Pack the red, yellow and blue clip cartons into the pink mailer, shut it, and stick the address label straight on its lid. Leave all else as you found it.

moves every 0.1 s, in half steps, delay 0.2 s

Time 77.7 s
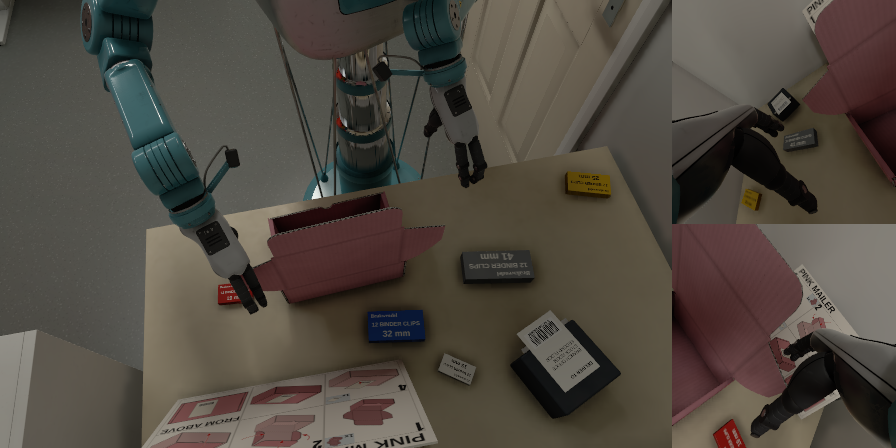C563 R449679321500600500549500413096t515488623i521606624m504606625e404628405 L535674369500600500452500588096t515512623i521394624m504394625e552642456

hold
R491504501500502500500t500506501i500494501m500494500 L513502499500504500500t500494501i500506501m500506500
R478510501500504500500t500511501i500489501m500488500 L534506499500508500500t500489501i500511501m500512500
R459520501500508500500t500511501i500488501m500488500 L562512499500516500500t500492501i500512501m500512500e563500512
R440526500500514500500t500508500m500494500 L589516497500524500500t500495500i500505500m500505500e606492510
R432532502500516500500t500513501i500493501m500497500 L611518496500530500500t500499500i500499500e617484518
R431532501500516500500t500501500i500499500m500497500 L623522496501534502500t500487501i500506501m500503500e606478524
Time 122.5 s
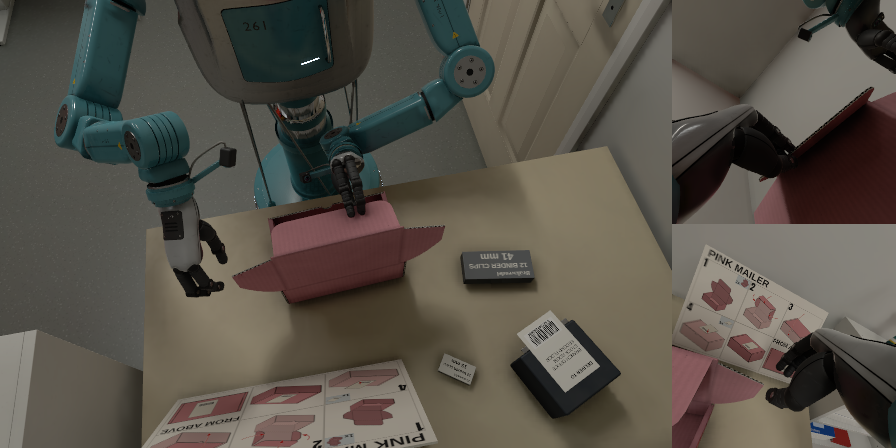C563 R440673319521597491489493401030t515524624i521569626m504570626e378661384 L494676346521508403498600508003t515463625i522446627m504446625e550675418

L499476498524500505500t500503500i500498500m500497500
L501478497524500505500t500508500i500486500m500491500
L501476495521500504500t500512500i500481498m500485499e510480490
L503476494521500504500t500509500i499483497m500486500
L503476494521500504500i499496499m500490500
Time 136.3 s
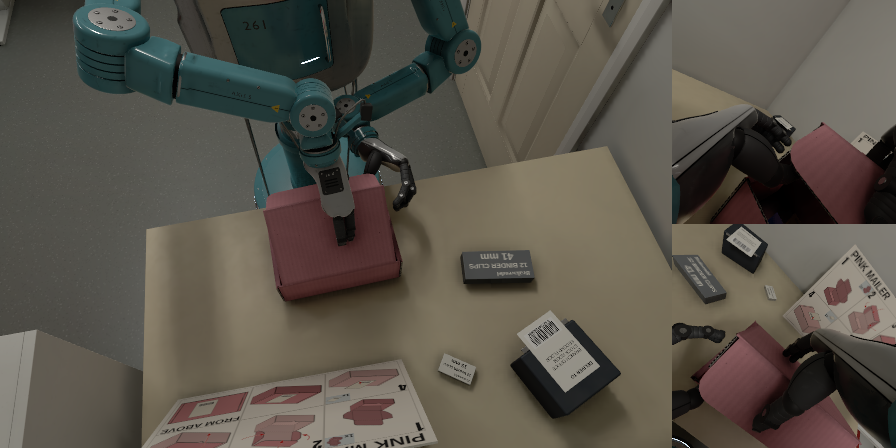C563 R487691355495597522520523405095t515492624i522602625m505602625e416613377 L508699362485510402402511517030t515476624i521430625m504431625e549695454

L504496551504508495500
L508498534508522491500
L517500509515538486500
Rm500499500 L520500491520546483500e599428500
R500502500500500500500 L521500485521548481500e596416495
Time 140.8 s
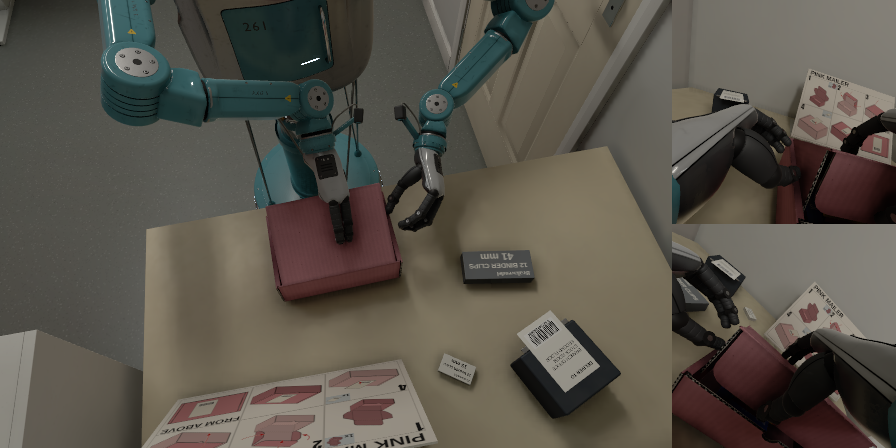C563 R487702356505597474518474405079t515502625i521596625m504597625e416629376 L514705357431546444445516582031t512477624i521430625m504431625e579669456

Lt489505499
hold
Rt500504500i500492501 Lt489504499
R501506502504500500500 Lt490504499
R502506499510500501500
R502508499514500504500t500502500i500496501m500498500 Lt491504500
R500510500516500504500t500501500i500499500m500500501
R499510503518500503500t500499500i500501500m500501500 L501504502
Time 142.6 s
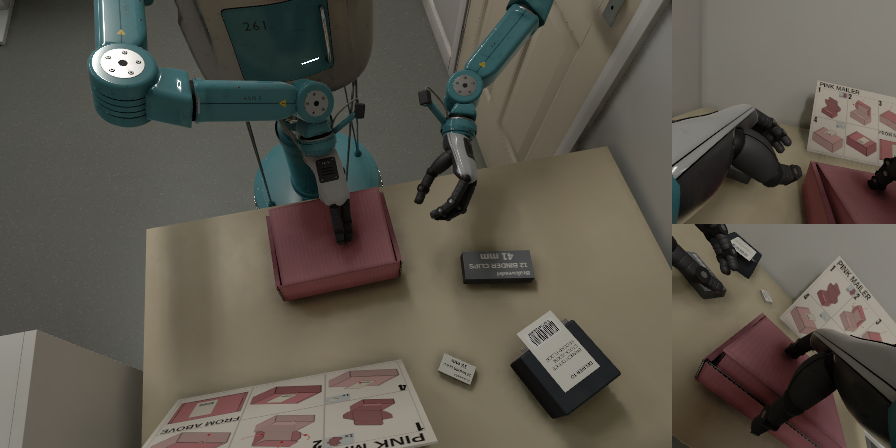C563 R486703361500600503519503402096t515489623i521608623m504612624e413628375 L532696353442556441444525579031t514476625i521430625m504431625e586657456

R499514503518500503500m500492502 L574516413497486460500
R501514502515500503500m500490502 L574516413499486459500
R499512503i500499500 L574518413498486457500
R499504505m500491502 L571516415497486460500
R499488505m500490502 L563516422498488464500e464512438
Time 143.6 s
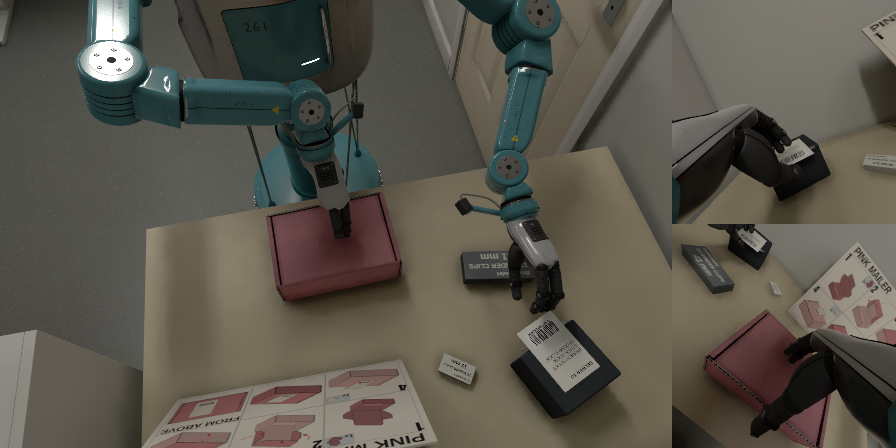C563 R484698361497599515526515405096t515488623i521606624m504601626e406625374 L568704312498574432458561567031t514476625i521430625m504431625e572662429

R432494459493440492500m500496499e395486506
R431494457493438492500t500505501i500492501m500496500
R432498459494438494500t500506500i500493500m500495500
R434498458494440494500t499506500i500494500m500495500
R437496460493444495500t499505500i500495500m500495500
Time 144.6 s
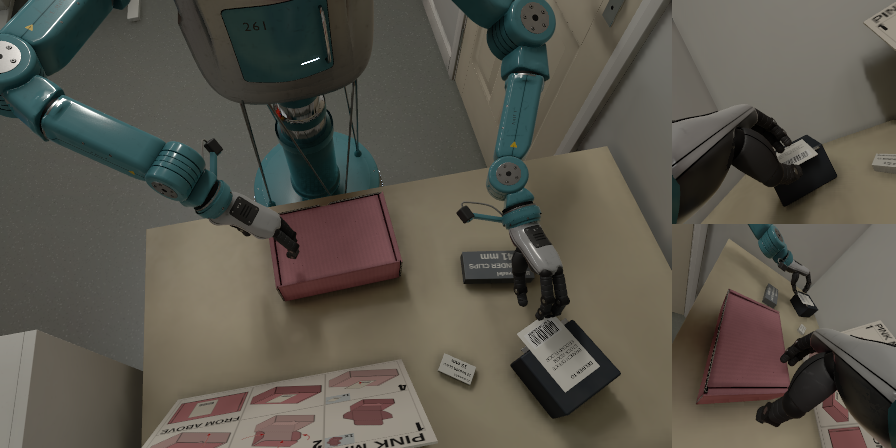C563 R453694341500600501594500465071t515502624i521585625m504592625e369626379 L568704311500573432459562567031t514476625i521430625m504431625e572662428

Rt500505500i500495500m500495500
R500502500t500505500i500495500m500495500
Rt500505500i500495500m500495500
Rt500505500i500496500m500495500
Rt500505500i500495500m500495500
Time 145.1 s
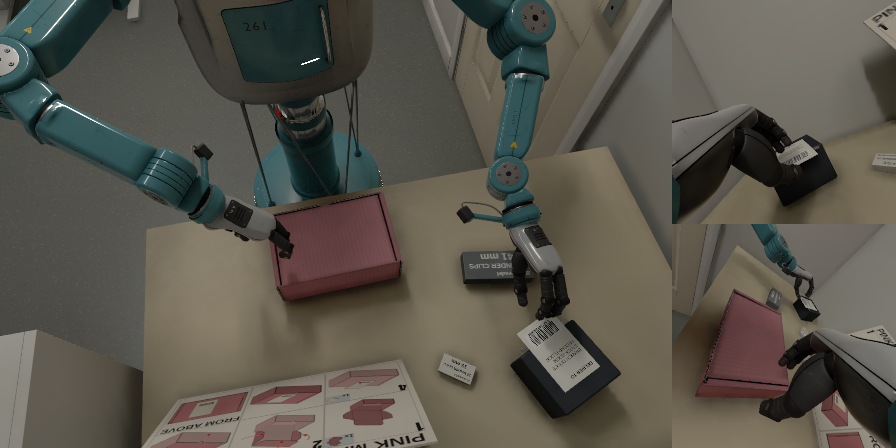C563 R453694341501600501594500467056t515509624i521577625m504584625e369626379 L568704311500573432459562567031t514476625i521430625m504431625e572662428

Rt500505500i500496500m500495500 L498500501
Rt500504500i500496500m500495500
Rt500504500i500496500m500495500 L500500500
Rt500504500i500496500m500495500
Rt500504500i500496500m500495500
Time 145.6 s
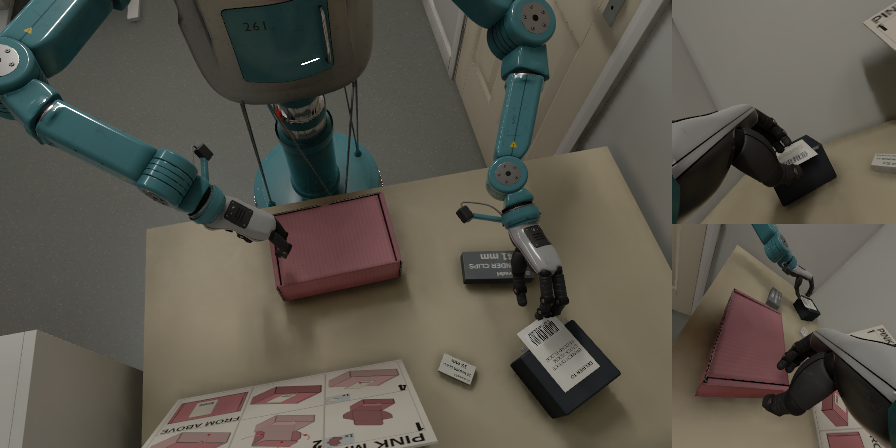C563 R453694341500600501594500467042t515516624i521570625m504576625e369626379 L568704312500573432459562567031t514476625i521430625m504431625e572662428

Rt500505500i501496500m500495500
Rt500505500i501496500m500495500
Rt500505500i500496500m500495500
Rt500505500i500496500m500495500
Rt500505500i500496500m500495500
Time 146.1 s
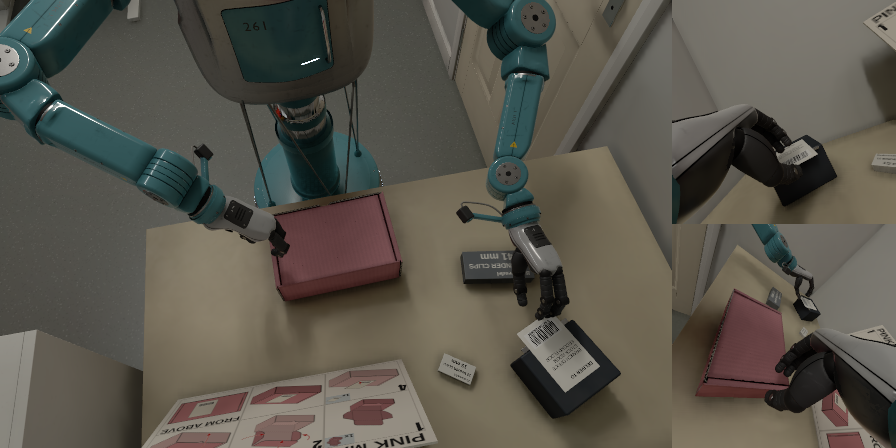C563 R453694341500600501594500467028t515523624i521564625m504568625e369626379 L568704311500573432459562567031t514476625i521430625m504431625e572662428

Rt500505500i500495500m500495500
Rt500505500i500495500m500495500
Rt500505500i500495500m500495500
Rt500505500i500495500m500495500
Rt500505500i500495500m500495500
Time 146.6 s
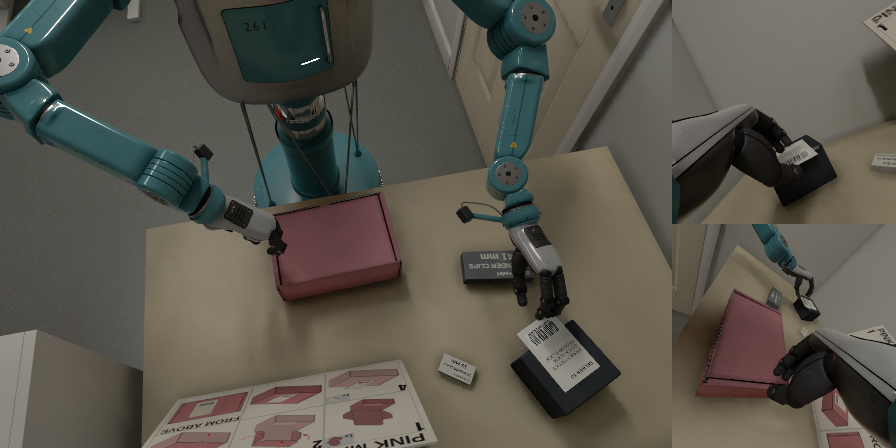C563 R453694341500600501594500467015t515530624i521557625m504561625e369626379 L568704311500573432459562567031t514476625i521430625m504431625e572662428

Rt500505500i500496500m500495500
Rt500505500m500495500
Rt500505500m500495500 L499500498499500498500
Rt500505500 L501504495490500494500
Rt500502499i500498499m500499499 L506508490480500489500
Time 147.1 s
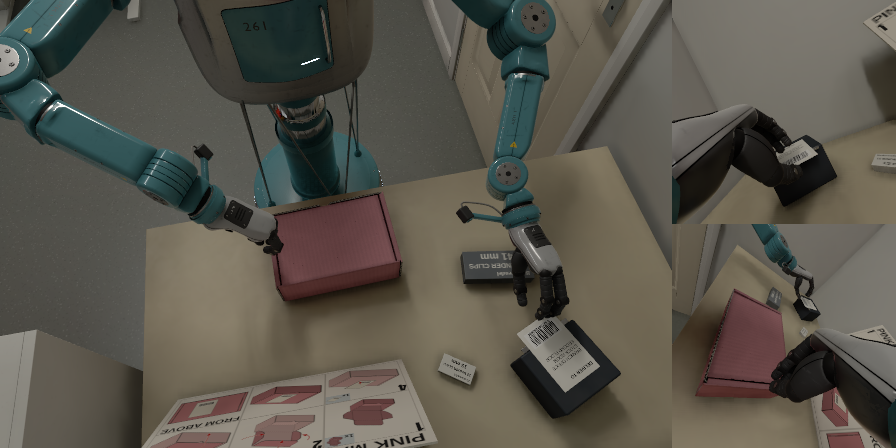C563 R453694341500600501594500467000t516538625i521551626m504553626e369626379 L568704311500573432459562567031t514476625i521430625m504431625e572663428

Rt500506498i499495498m500498499 L508512486473500486500
Rt501512496i499492497m500496498 L507514484473500486500
Rt500505499i499497499m500499500 L507518484482500489500
Rt501503499i500497499 L511518482492500493500
L511518480496500498500
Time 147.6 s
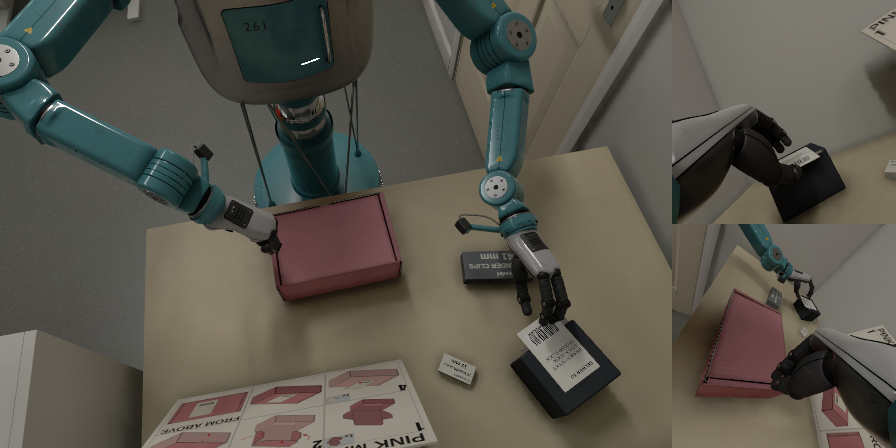C563 R453694341500600501594500467000t515542624i521550625m504549625e369626379 L570706308507559420466577554031t515476625i521430625m504431625e563672426

L511518480
L506510487
hold
hold
Rt500503499i499497499 Lt501496500i500501501m500503500
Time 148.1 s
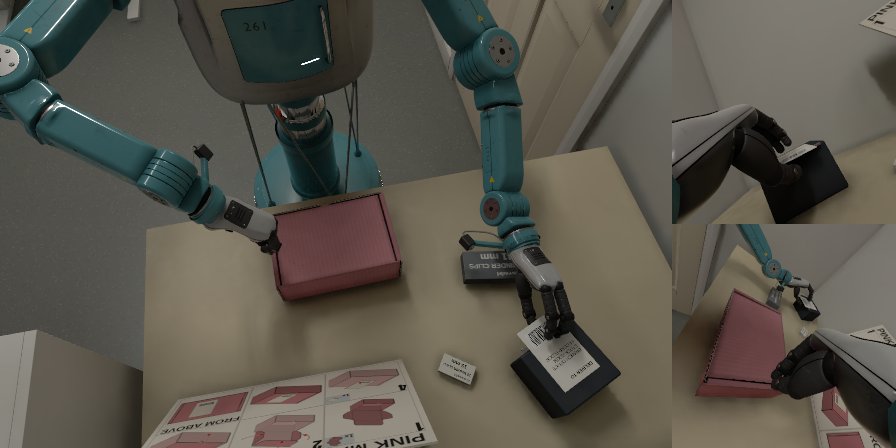C563 R453694341500600501594500467000t515541624i522551626m504549625e369626379 L572710303507557418467579552031t515476625i521430625m504431625e557671420

Lt501494500i500504501m500505500
Lt500494500i500505500m500505500
Lt500495500i500507500m500505500
Lt500495500i500507500m500505500
Lt500495500i500506500m500505500
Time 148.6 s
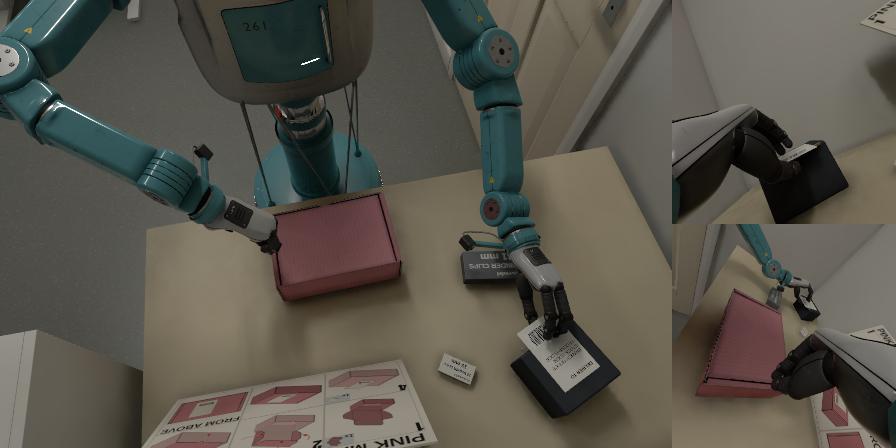C563 R453694341500600501594500467000t515541624i521551626m504549625e369626379 L572710304508557418467579552019t515469625i521435626m504436625e557671420

Ri500498499 Lt500495500i500507500m500505500
Lt500495500i500507500m500505500
L502500499t500495500i500507500m500505500
Lt500494499i500506499m500501499
Lt500497499i500503499m500502499
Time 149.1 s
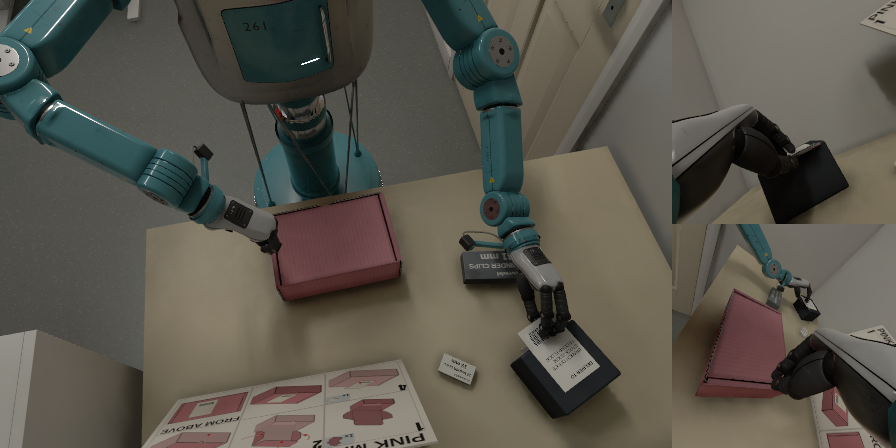C563 R453694341500600501594500467000t515541624i521551625m504549625e369626379 L572709304508557418467579552003t515462625i521446626m504443626e557671420

Ri500497499 L500504500t500495498i500505498m500503499
Lt501491496i499509496m500505498
Lt501488496i499511496m500506498
Lm500506497
Rt501504499
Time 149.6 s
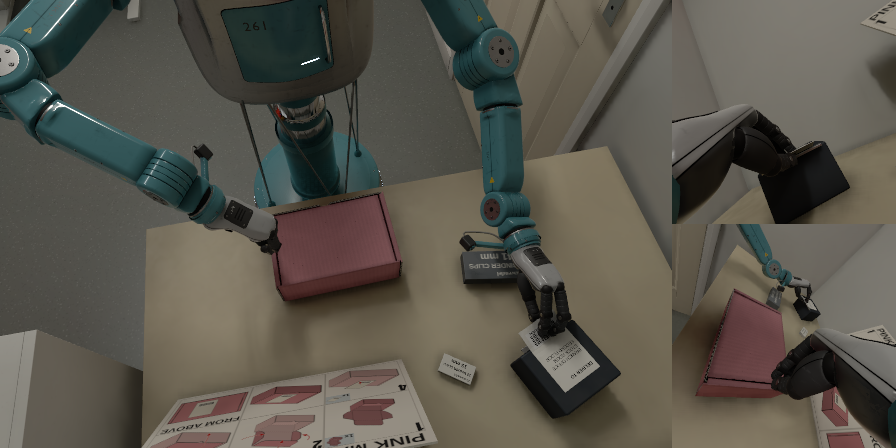C563 R453694341500600501594500467000t515541624i522551625m504549625e369626379 L572709303508557418467579552000t515460624i521447626m504443626e557671419

hold
Lt501490496
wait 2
L499490503494500494500
Rt500503499 L499474505485502490500
L496454509479502487500t501492497i499509496m501503499
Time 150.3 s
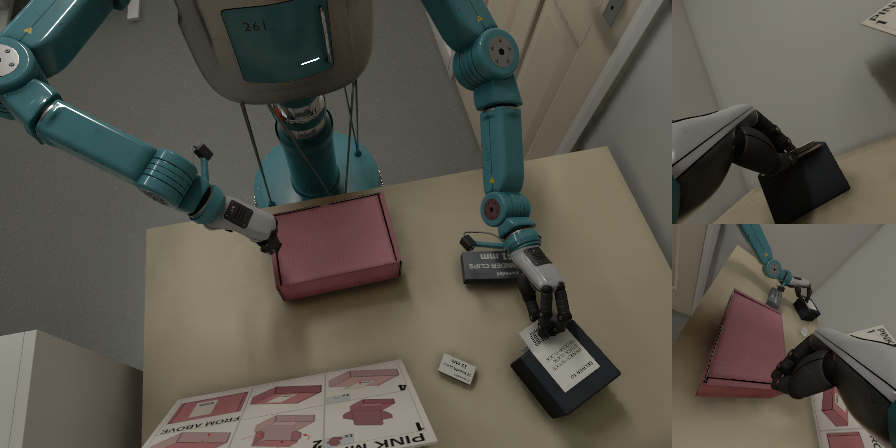C563 R453694341500600501594500467000t515541624i522551625m504550625e369626379 L572709303508556418467579551000t515459624i522448626m504444625e557671420

L492442514475500485500t500494498i499507497
L484440516474500483500
L469444523478504485500t501492498i498507497
L442456536485508490500t501491497i498508497
L414470548491510496500t501490496i499509496e532510546
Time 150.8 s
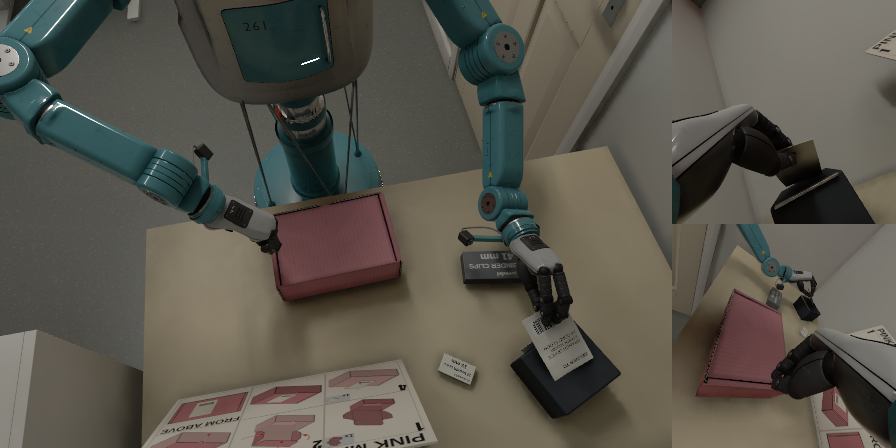C563 R453694341501600501594500467000t515541624i522551625m504550625e369626379 L571697306513539409478591536000t515459624i522449625m505445625e560672423

L396480556496512498500m500504498e524512546
L388482558499514498500i500510496e517512541
L386482559497516499500
L386488559497516499500
L385492557497514499500
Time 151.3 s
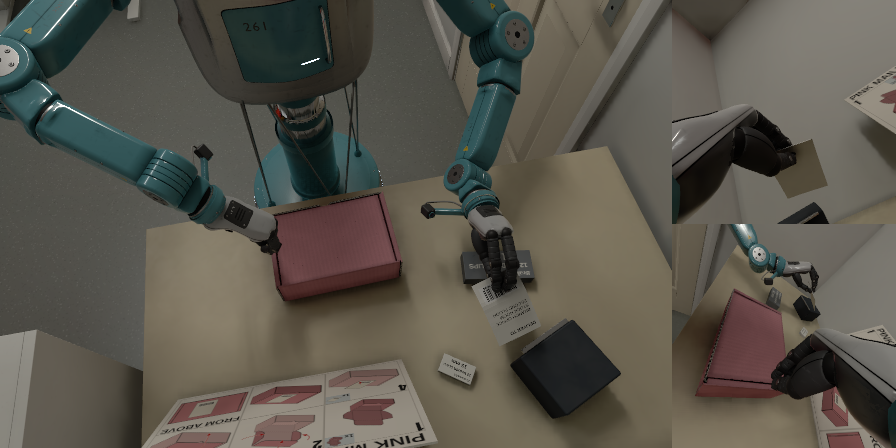C563 R453694341501600501594500467000t515541624i522551625m504550625e369626379 L545688320505532405486594531000t515459623i522449625m504446625e567675436

L385494557497514499500
L385496557497516499500e484520509
L385498557497516499500e480522505
L385502557497514499500e471528503
L385502557498514501500t501494498i498507497m500502499
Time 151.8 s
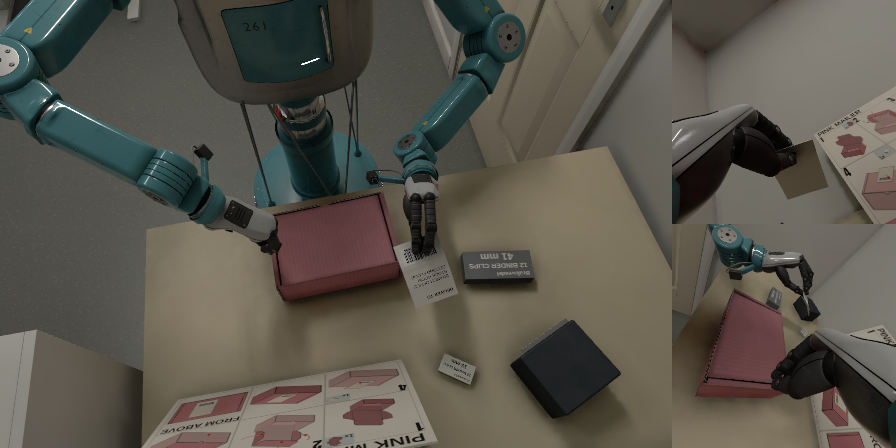C563 R453694341500600501594500467000t515541624i522551625m504550625e369626379 L515686335493530405491595530000t515459623i522449625m504446625e564681440

L392502553498514501500
L405502548497512499500
L427504538497510499500
L451502524498508501500
L475502512
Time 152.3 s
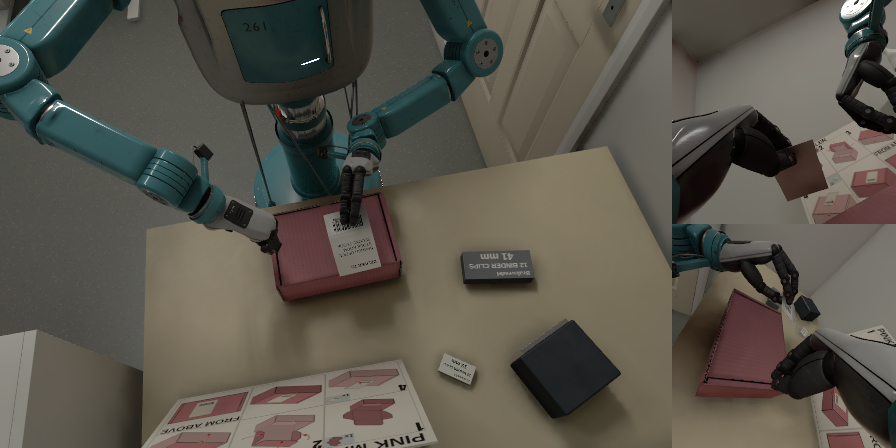C563 R453694341500600501594500467000t515541624i522551625m504550625e369626379 L487686350483528406494595529000t515459623i521449625m504446625e554689441

hold
hold
hold
hold
L501516497502494511500
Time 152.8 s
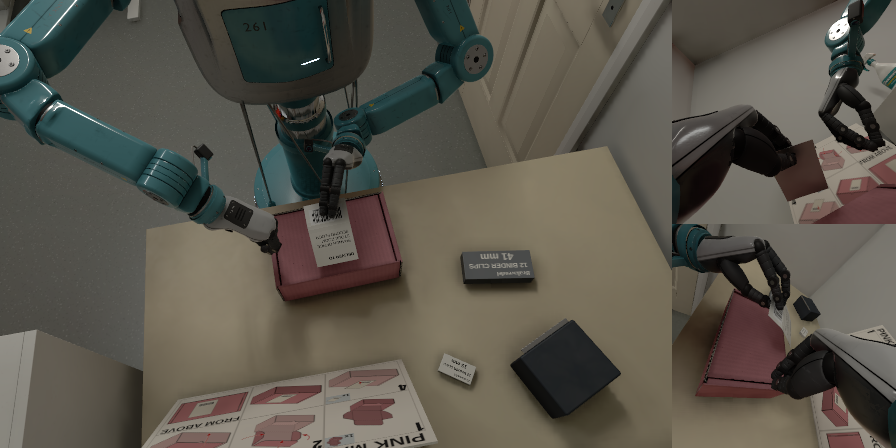C563 R453694341500600501594500467000t515541624i522551625m504550625e369626379 L482686352480527406494595529000t515459623i521449625m504446625e553690442

R504500500500498500500 L500532496500490521500
R521500500498492501500 L497538499503490521500
R541502499498486501500 L497536506508492518500e476514507
R559504498500482500500 L498532513511494512500
R572504497500480500500e570514480 L496530516516498507500
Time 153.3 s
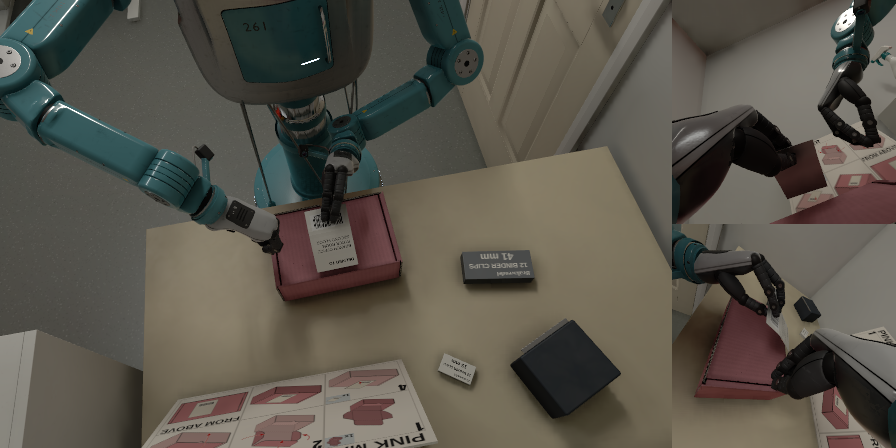C563 R456694341500600500596500471000t515541624i522551625m504550625e372627378 L481693352482527405481593530000t515459623i521449625m504446625e546694443

R577504497500478500500e578514483 L497526518519500505500
R578504499498476501500 L498524517523500503500
R573508499498476501500 L497522515525500504500
R566514499500480500500 L495518512524500505500
R545526497499488498500 L497510506515500503500
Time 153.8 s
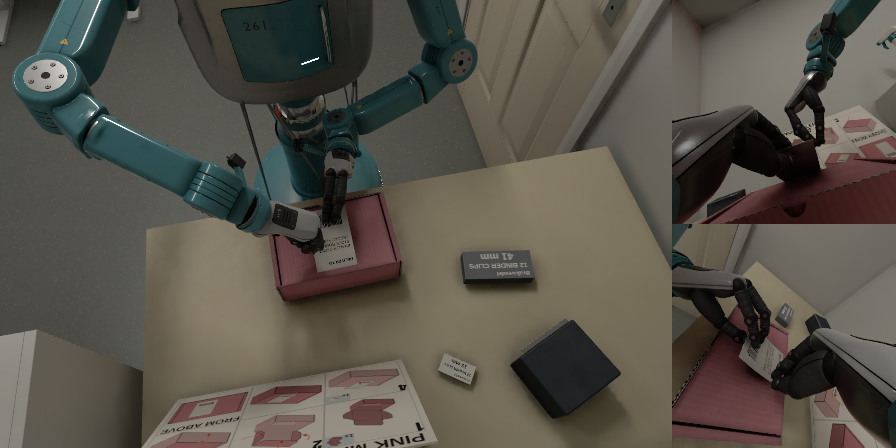C563 R475696340499600500600501490000t515541624i522551625m504550625e392633374 L481700356482541411474586545000t515459623i521449625m504446625e546695447

R522538499497494499500 L499504503
R506540499
R502534499
R500528500500500500500
R500524500 Lt502495499i500505498m500501500
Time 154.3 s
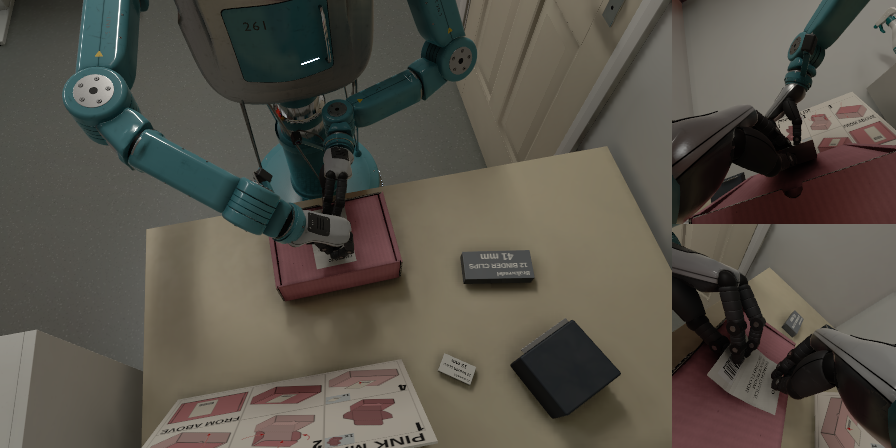C563 R483703340499600500600501499000t515541624i522551625m504550625e400639374 L480703358481549415473581552000t515459623i521449625m504446625e546695448

Rt501506498i499495498m500499499 Lt501498500i500502500
Rt502512496i499491497m500497498 Lt500501500i500499500m500499500
Rt502517493i498489495m500495497 Li500499500
R498514501t502517494m500496498 Lt500502499i500498499m500498499
Lt500502500i500497500m500497500
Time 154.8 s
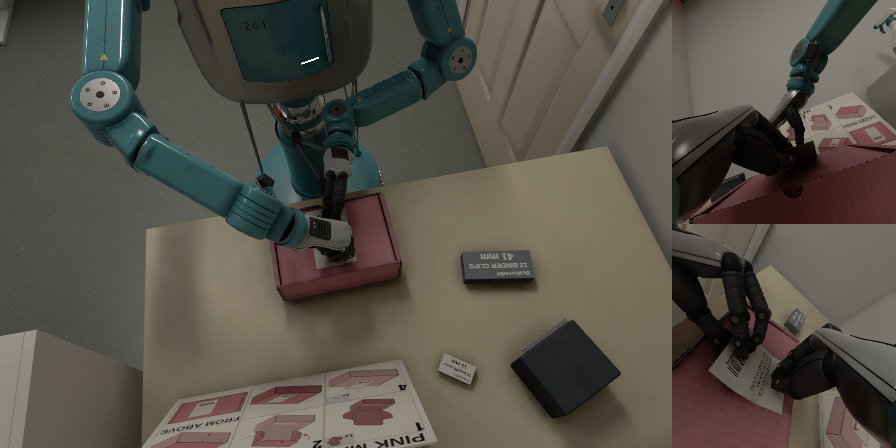C563 R483706340500600500600500498000t515541624i521550625m504548624e401641375 L480703358481549415473581552000t515460624i521448626m504445625e546695448

Lt501506500i500492500m500494500
Lt501508500i500492500
Lt501508500i500494500
Lt502506500
Lt502504501
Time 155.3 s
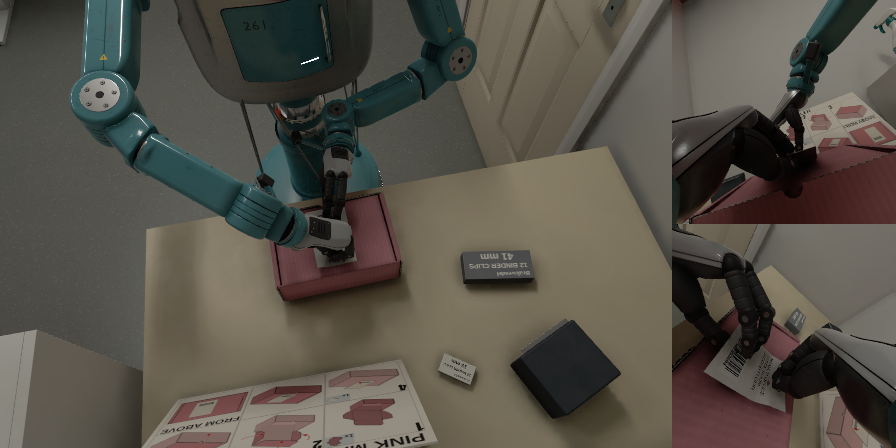C563 R483706340499600500600501499000t514542624i520550625m504548624e401641375 L480703358481549415473581552013t514468624i521440625m504439625e546695448

hold
Lt503501501
hold
Lt503499500
hold
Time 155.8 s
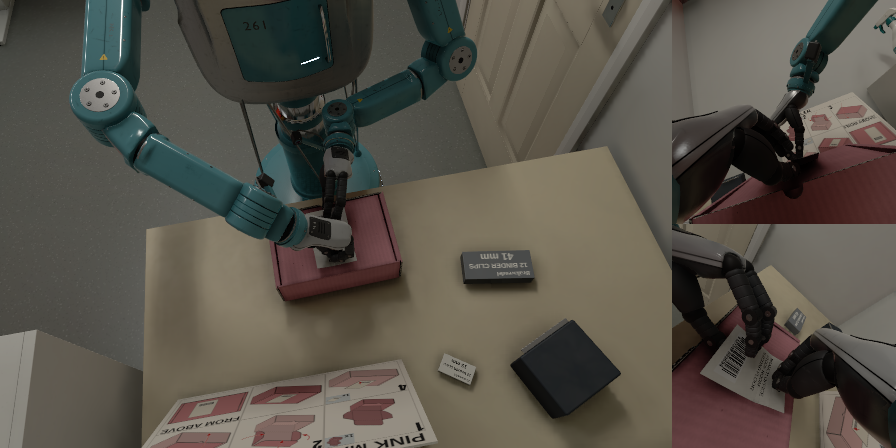C563 R483706340499600500600501499000t514542624i519550625m504548624e401641375 L480703358481549415473581552019t514472625i521439625m504438625e546695448

L499498505504500502500t502499500m500500501
L497494518511502503500t502498500
L495488535516502504500
L496482549522500506500
L514480540524500505500t499505500i500494500m500494500
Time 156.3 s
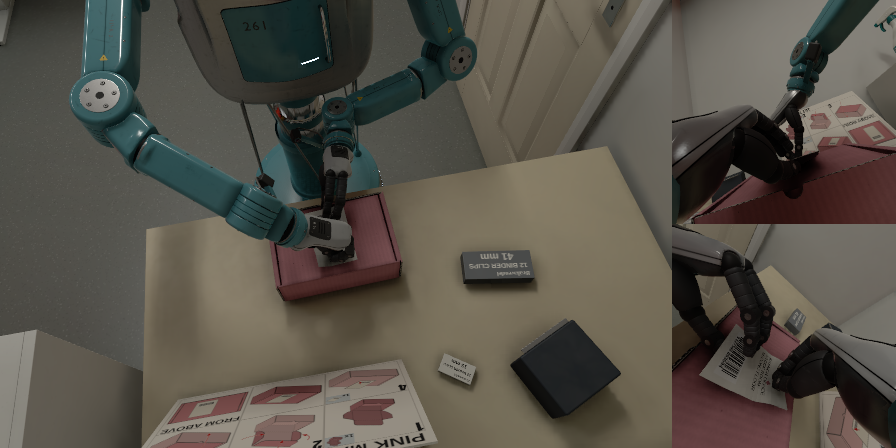C563 R483706340500600500600500499000t514543624i520550625m504548624e401641375 L480702360480553417472578556017t516470625i521439625m504438626e547695450

L541476523521500504500t498511500i500488500m500489500e544480509
R497508499 L568472509518500503500t498515500i500484500m500484500e565466504
R497498502e494490497 L583468503518500503500t499517500i500483500m500483500e576454504
R494492513500500500500e485484497 L588466500518500503500t500517500i500483500m500483500e580442507
R491492533e473482497 L590464499515500503500t500511500i500489500e582432510
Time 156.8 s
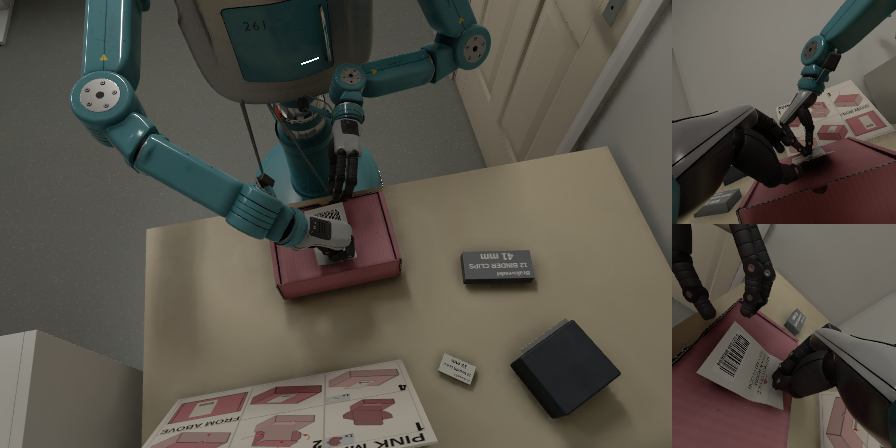C563 R483706340500600500600500499000t514543624i519551625m504548624e401640374 L489696368477566429469565570043t515482625i521425625m504425626e560689454

R492502537e474490499 L589466502515500503500e580422514
R496520521e488504500 L586468501515500503500e576416516
R500522507502500499500 L575472498515500503500
Rt503515494 L557478499511500503500
R498510504 L534488499507498500500
